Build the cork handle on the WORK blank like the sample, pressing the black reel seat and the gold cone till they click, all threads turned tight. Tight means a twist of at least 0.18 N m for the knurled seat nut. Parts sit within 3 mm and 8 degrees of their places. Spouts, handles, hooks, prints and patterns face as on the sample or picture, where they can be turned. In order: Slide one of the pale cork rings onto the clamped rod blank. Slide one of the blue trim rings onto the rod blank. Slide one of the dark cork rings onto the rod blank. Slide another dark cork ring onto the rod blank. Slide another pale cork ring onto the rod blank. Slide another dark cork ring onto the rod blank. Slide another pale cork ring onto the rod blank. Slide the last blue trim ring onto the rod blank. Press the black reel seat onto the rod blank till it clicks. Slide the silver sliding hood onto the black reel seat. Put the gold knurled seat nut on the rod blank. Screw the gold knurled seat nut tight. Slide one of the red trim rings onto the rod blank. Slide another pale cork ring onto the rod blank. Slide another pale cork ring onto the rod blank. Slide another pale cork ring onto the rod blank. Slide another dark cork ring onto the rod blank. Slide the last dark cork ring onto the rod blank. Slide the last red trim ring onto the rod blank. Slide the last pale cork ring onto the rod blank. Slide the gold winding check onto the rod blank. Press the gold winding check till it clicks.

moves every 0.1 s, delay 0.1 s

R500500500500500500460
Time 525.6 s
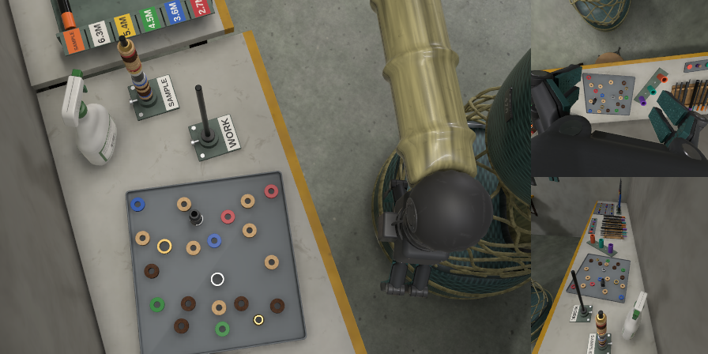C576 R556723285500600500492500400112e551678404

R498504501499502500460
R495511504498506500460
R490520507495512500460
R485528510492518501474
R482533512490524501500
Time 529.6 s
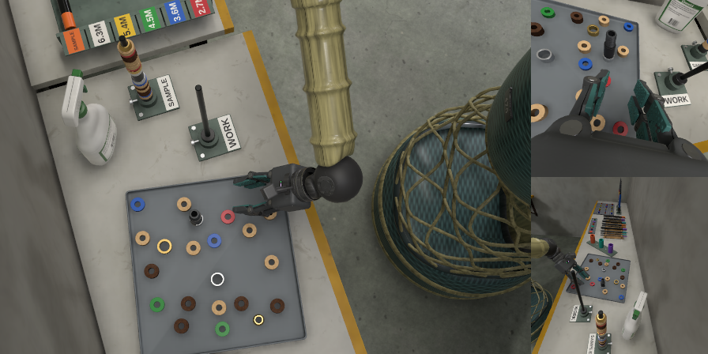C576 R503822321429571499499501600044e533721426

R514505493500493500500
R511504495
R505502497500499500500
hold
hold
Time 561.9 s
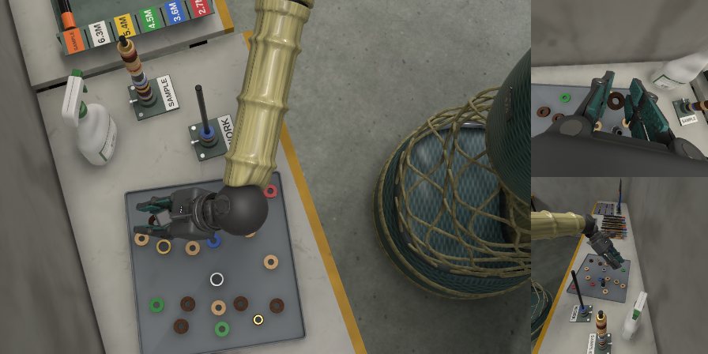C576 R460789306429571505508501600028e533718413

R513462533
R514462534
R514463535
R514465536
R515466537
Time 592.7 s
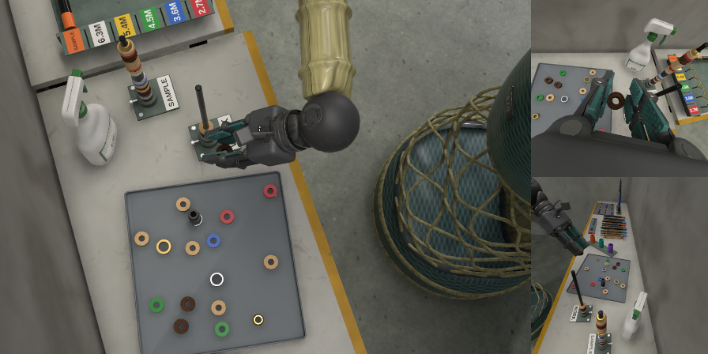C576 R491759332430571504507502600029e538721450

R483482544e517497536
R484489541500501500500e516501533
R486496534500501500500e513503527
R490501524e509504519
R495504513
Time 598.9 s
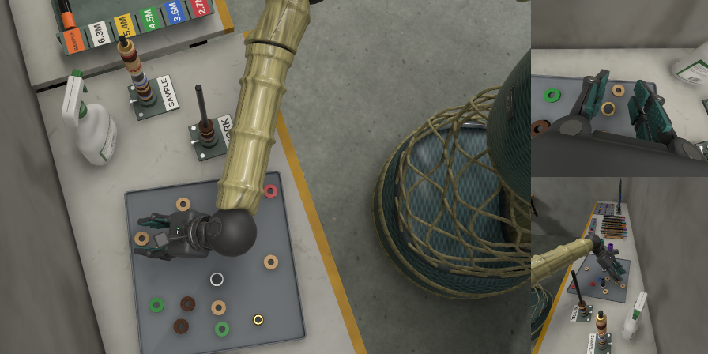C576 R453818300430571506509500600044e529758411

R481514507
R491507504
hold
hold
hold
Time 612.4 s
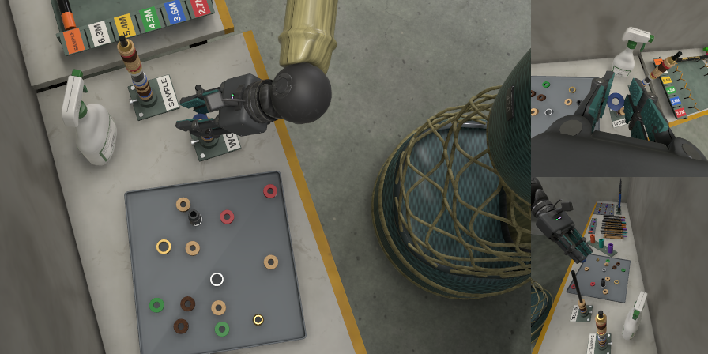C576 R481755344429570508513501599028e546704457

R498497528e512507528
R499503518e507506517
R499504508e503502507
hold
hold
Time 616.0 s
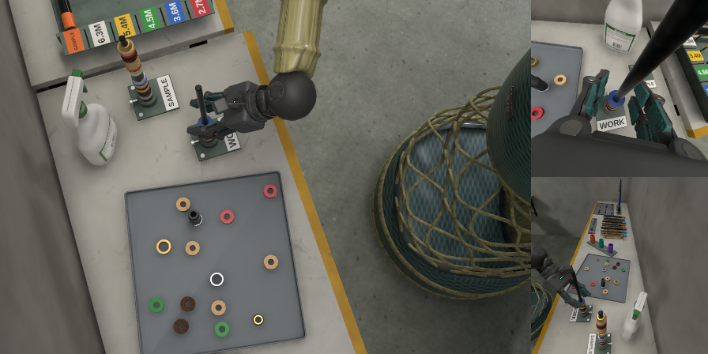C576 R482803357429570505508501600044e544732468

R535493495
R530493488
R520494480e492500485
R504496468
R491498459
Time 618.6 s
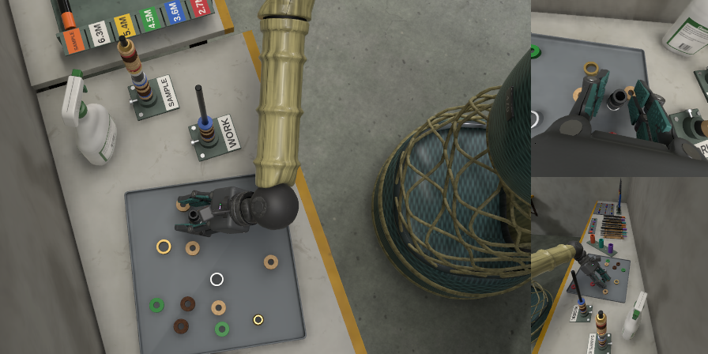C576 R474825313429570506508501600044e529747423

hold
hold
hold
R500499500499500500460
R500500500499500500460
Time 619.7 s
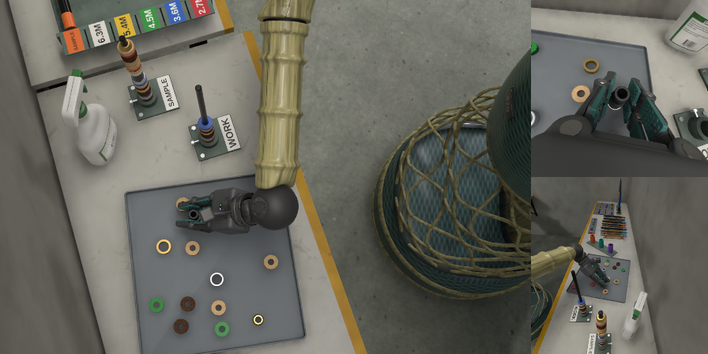C576 R474827313429571505508501600024e529748423

R500476502
R501465504
R501455508e503478513
R501450512e505473519
R502449515e506471518
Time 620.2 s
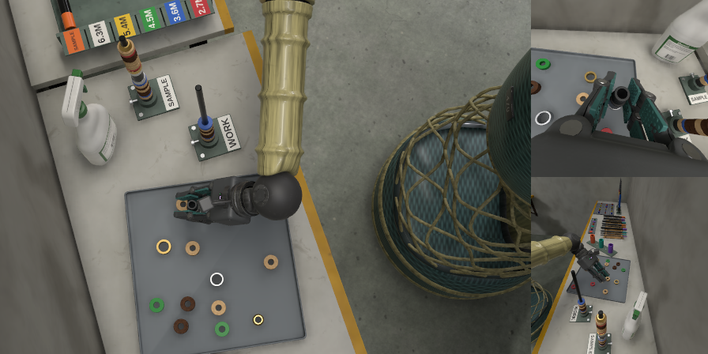C576 R474809315429571505508501600024e530740427

R502449517
R503449518
R503449521
R503450522
R503451523
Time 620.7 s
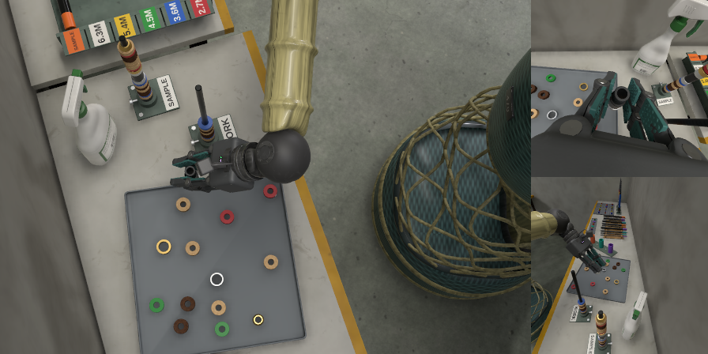C576 R476782326429570505508501600024e535723439

R503452524
R504453526
R504455529e516481528
R504458533
R505466535
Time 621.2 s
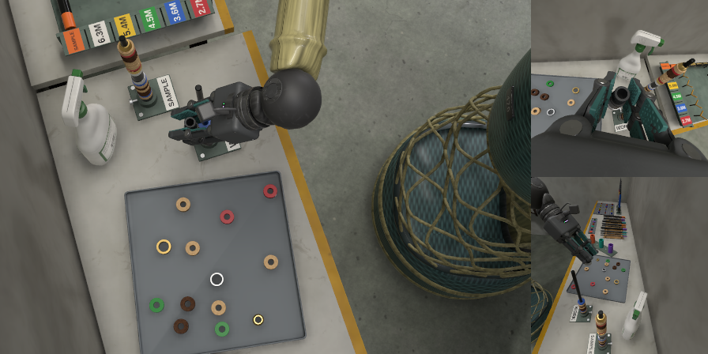C576 R478756340429570505508501600024e543710453

R506478537
R505490533
R503499524
R501503514
hold
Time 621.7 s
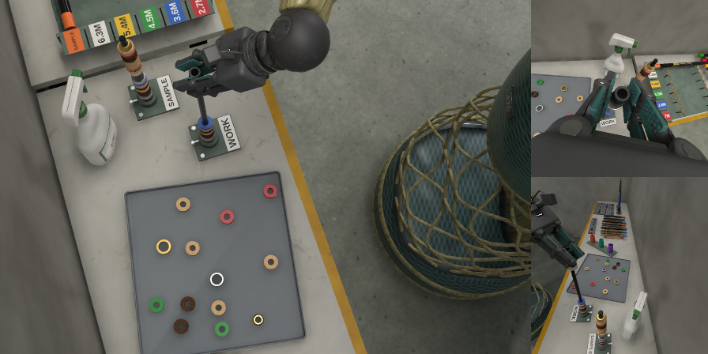C576 R480749357429571505508501600024e551706470

hold
hold
hold
R500503500
R500506500
R500508500
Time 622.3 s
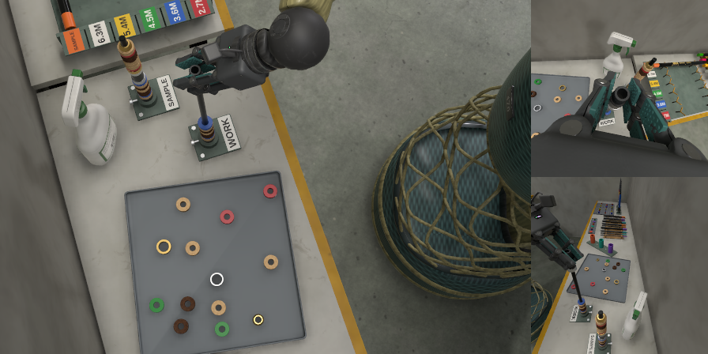C576 R480749357429571505508501600024e552707471

R501509500
R501513500e497510501
R500519500
R500529500
R501536499
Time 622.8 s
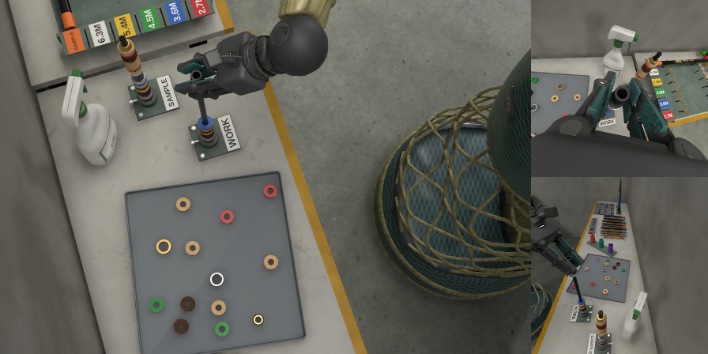C576 R480756358429570505508501600024e551711471

R501543499
R500548500
R500550500e492529498
R501549500
R501545500
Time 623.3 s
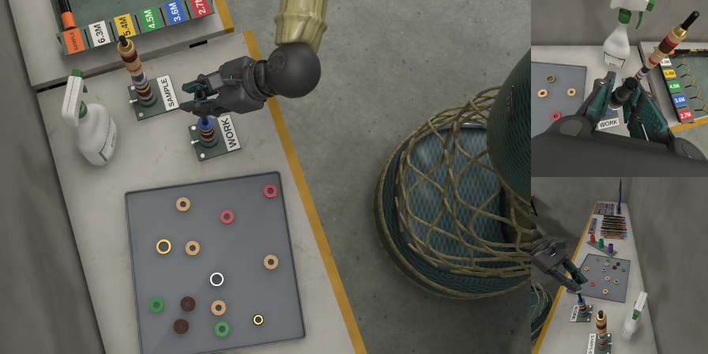C576 R480780357429571505508501600024e547722471

R500537500
R500527499
R500518499
R499512500
R498513500
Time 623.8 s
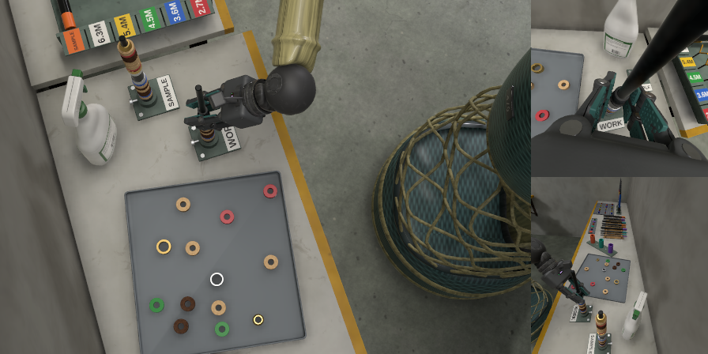C576 R480797357429570505508501600024e545732470

R497515500
R496517500
hold
hold
R498512500
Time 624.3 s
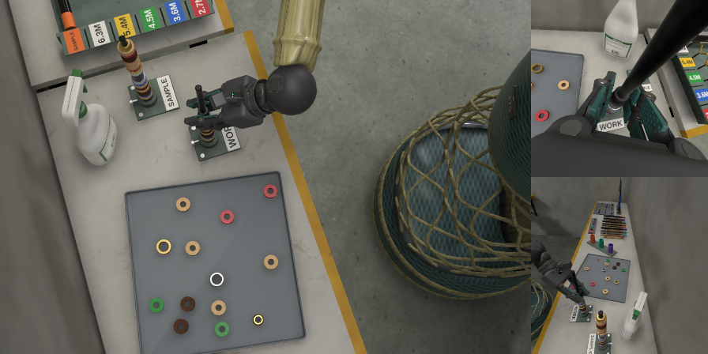C576 R480797357429570505508501600024e545732469

R499507500
R500503500
R501500500
R501498500
hold
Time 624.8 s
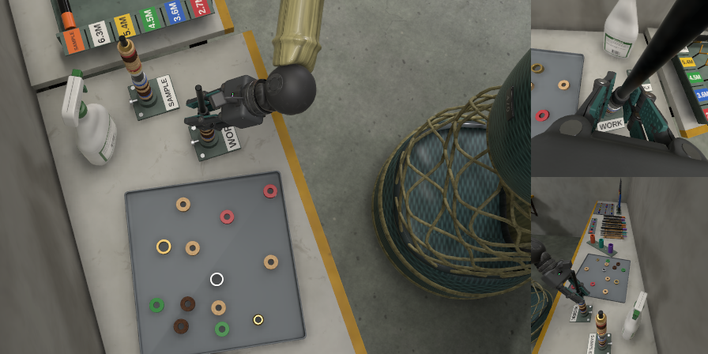C576 R480797357429570505508501600024e545731470

R500498499
hold
hold
R501496500
R501492500
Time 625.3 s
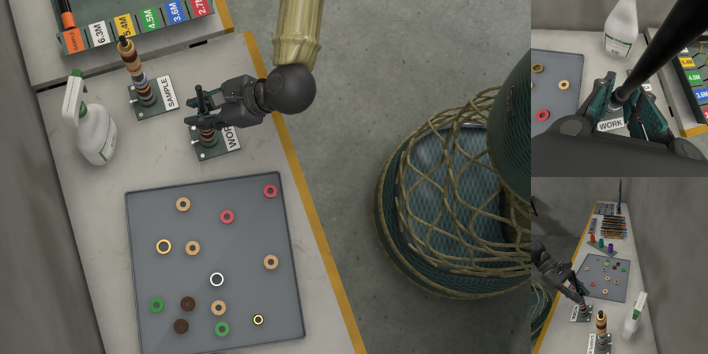C576 R480796357429571505508501600024e545731470

R500490500
R500492500
R500498500
R500505499
R500510499e498510499
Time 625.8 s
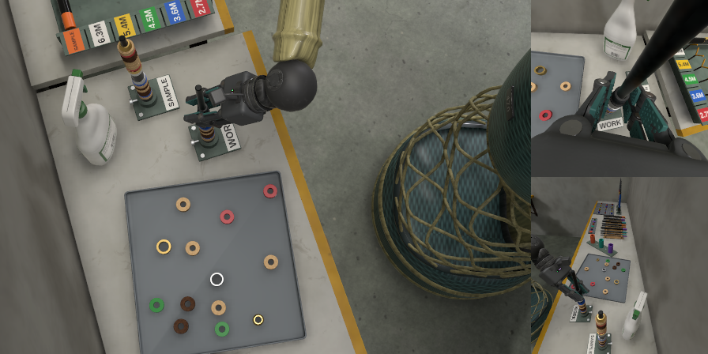C576 R480794357429570505508501600024e545729470

R500511500
R499511500
R498511500
R498513500
R497516500
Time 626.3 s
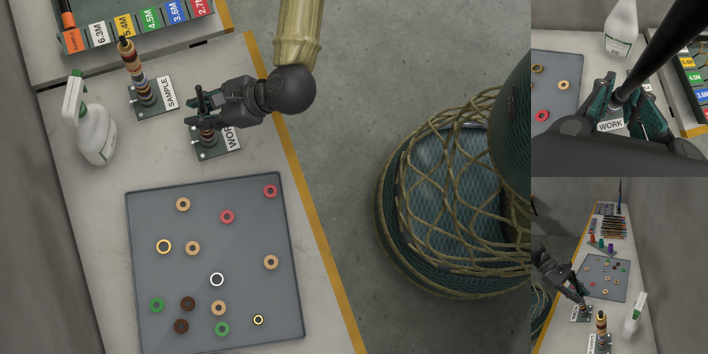C576 R480797357429570505508501600024e545732470

R496518500
R495520500
hold
R495520500
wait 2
R497513500
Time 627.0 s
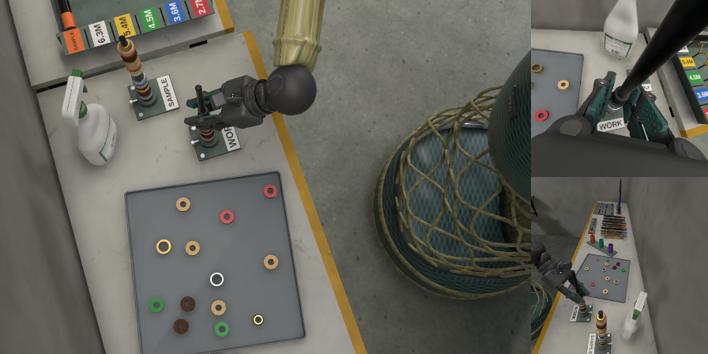C576 R480797357429570505508501600024e545733470

R498508500
R500503500
R500500500
R501499499
R501498499
hold
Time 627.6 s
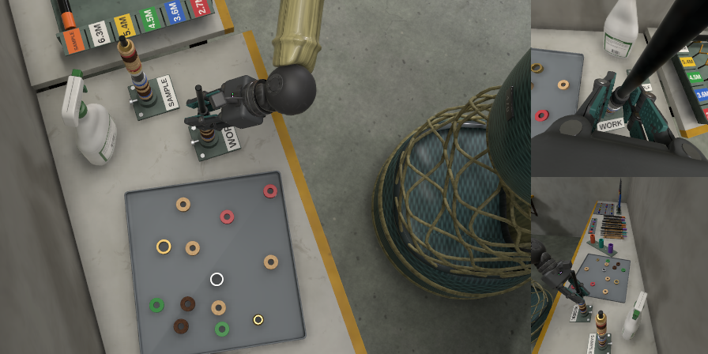C576 R480797357429570505508501600024e545732470

hold
R501498500500500500520
hold
hold
hold
hold
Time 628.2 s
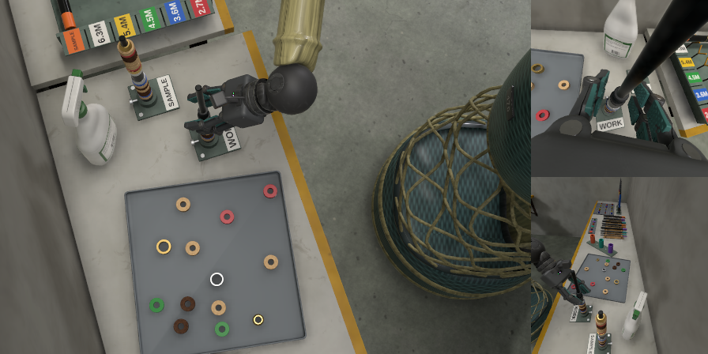C576 R480796357429570505508501600044e545732470

hold
R500500499
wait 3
R507502499
R515505499
R525509498
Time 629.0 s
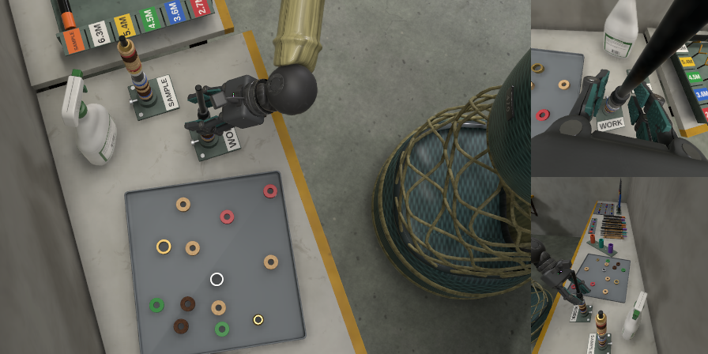C576 R481797357429570505508501600044e545732470

R531511496
R529511490
R522509482
R514507469
R508506457
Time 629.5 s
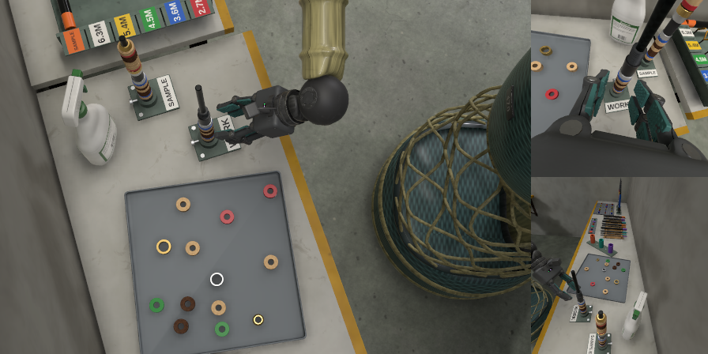C576 R495802353429570505508501600044e543734467

R503505450e479508452
R499503448e481507451
R496502448e483506449
R495502448
R495505448
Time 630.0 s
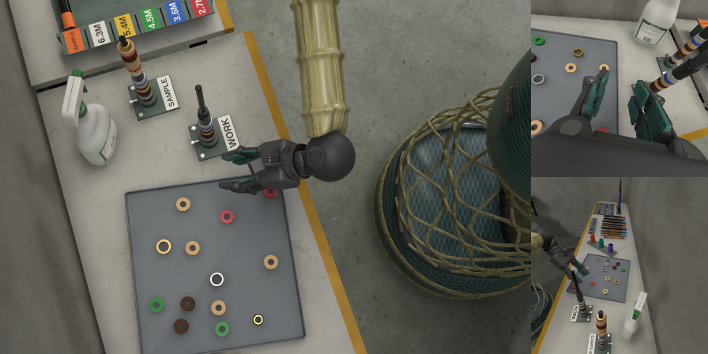C576 R496804327429570506509501600044e533737441

R494507449
R493508449
R492510450
R490515451
R488520455
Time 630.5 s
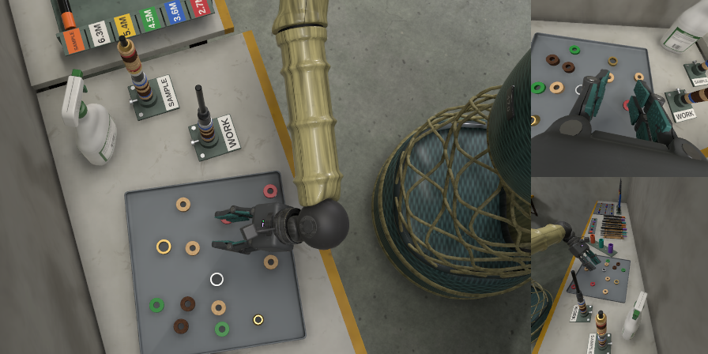C576 R493808299429570506509501600044e529741413

R487525464
R486527475
R489524486
R492517495
R496510500
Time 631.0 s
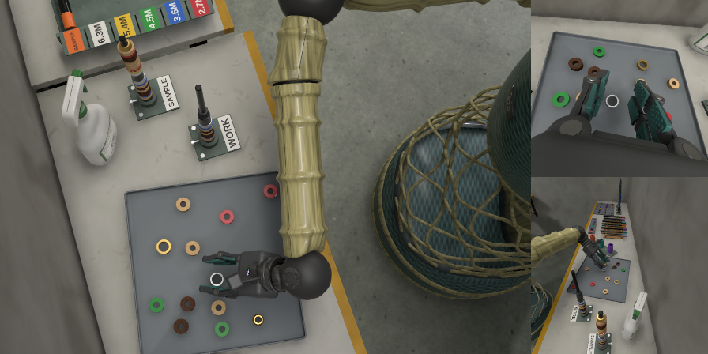C576 R487821282429570506509501600044e530750395

R498503501
hold
hold
R500506500500500500497
R500512500
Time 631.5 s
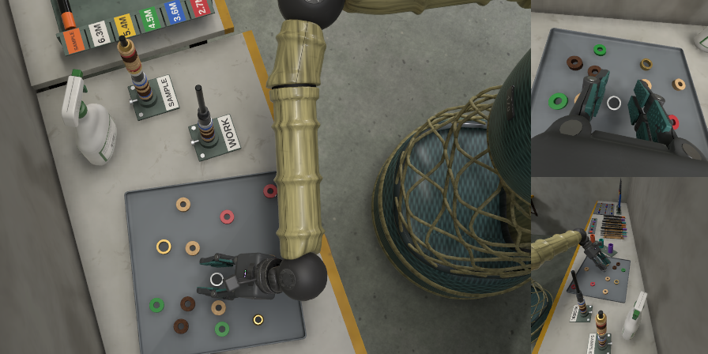C576 R486823282429570505508501600044e530752395

R500515500
R500513500
R501509500
hold
R500501500
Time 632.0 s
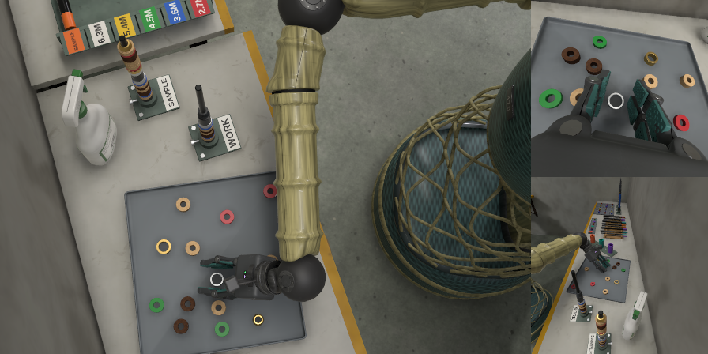C576 R486830282429570505509501600041e530755394

hold
hold
hold
R500499500500500500460
hold
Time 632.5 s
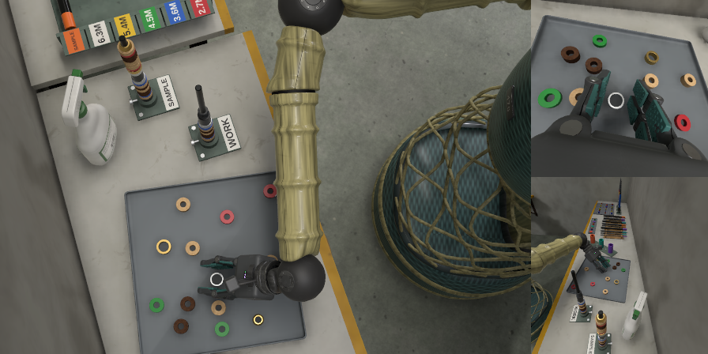C576 R486830282429570505508501600041e530756394

hold
hold
R500496500
R500489501
R500479504
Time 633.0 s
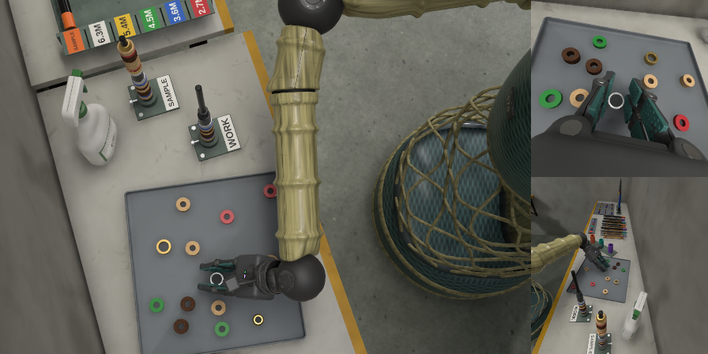C576 R485829282429570505508501600026e530755394

R500469508
R500460513
R499455519
R499455523
R498456527
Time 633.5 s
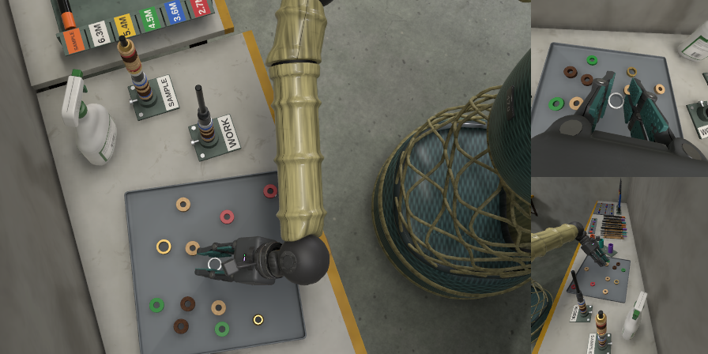C576 R485809289429570505508501600026e529744402

R498457530
R498458531
R497460532
R497461534e507480537
R498462535e508482537
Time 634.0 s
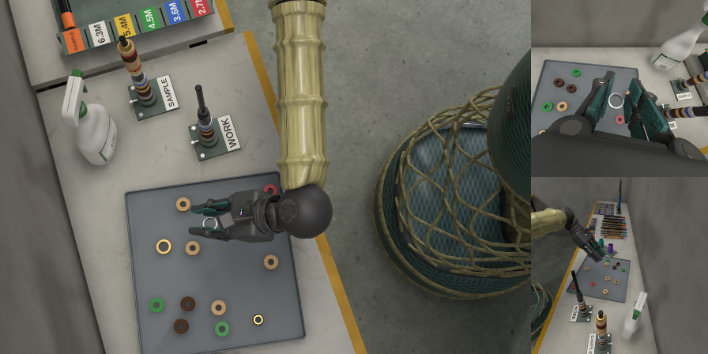C576 R484787305429570505508501600026e530730420

R498462535
R497462536
R498465537
R497466538
R497467539
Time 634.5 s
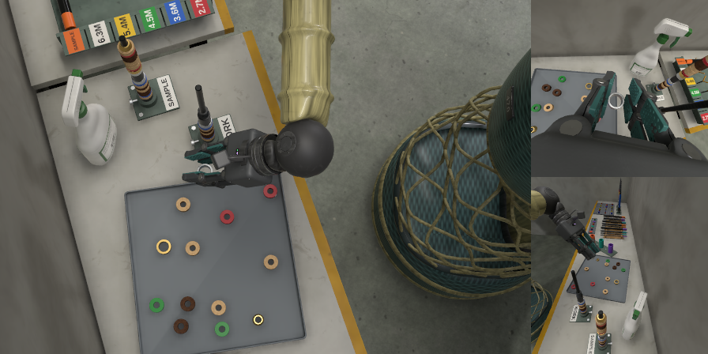C576 R483766325429570505508501600026e536720440

R498469541
R498472543e518492540
R497478543e518496539
R497487542e518499537
R498494535e515502531
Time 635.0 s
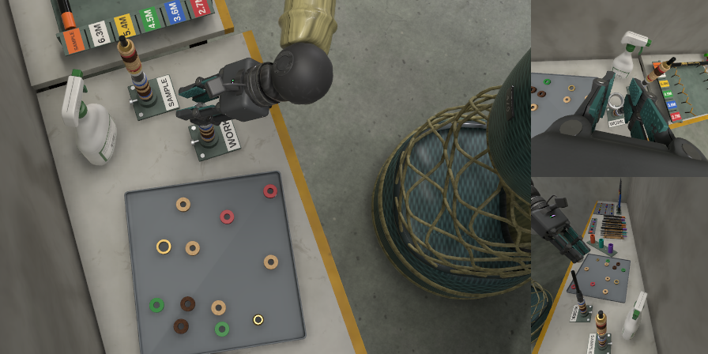C576 R481752348429570505508501600026e545714461

R499501524
R499504513
R499503505
hold
hold
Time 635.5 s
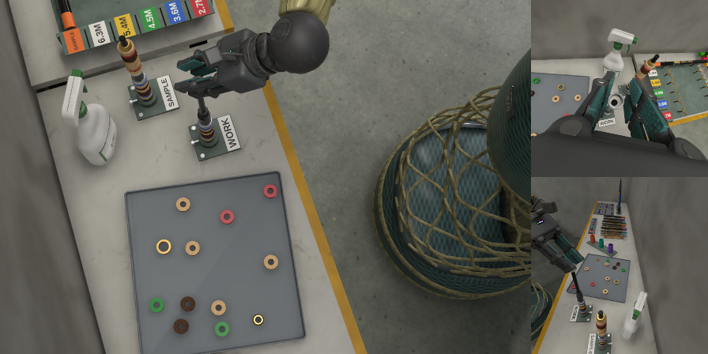C576 R480752357429570505508501600026e550715471

hold
R500503499
R500506499
R500508499
R500509500
R500513500
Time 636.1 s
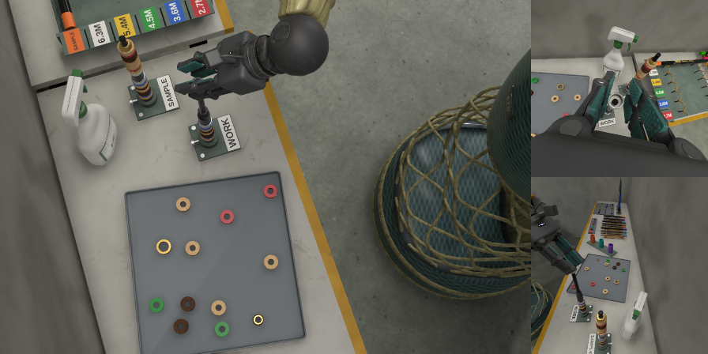C576 R480754357429570505508501600026e549716471

R500519500
R500528499
R500533499
R501531500
R501524500
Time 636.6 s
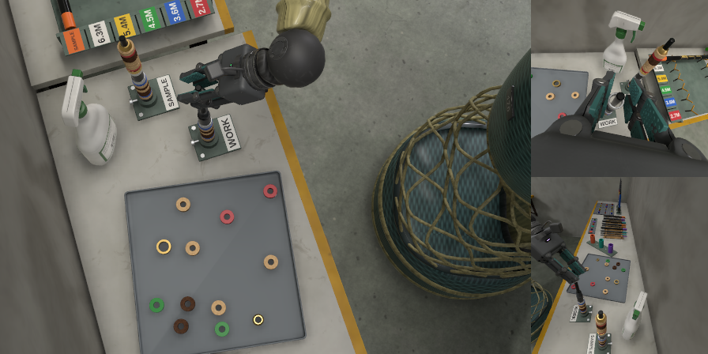C576 R480767357429570505508501600026e548721471

R501526500e497517501
R500530500e497520502
R499524500
R500513499
R501506499
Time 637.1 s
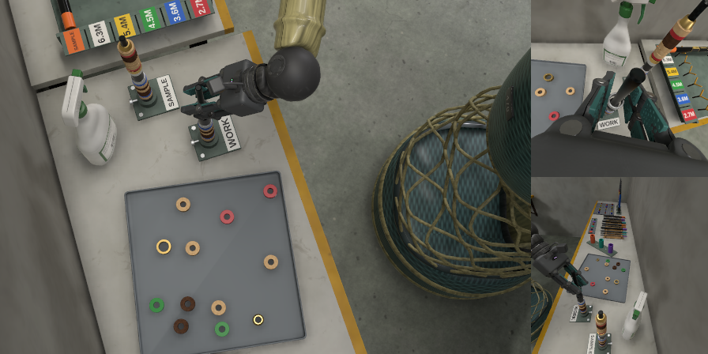C576 R480781357429570505508501600026e546730472

R501506500
R500506500
R500505500
hold
R500501500
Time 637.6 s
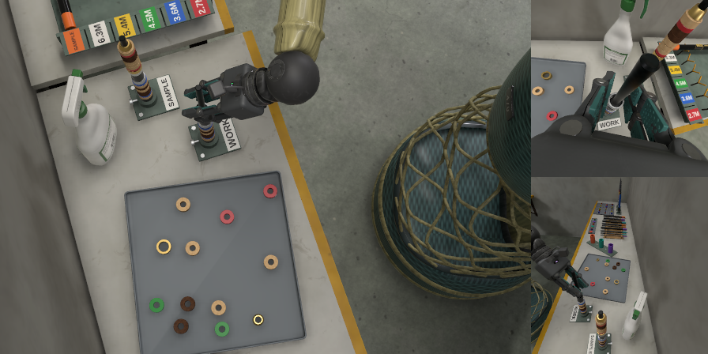C576 R480785357429570505508501600026e546731471

hold
hold
R501504499
R501508499
R500510500
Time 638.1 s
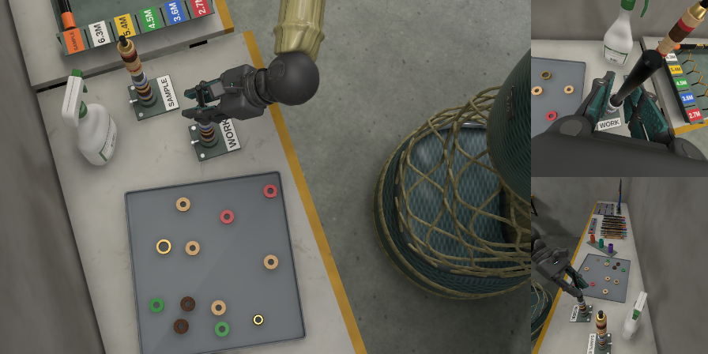C576 R480786357429570505508501600026e546732471

R500509500
R500507500
R499506500
hold
hold
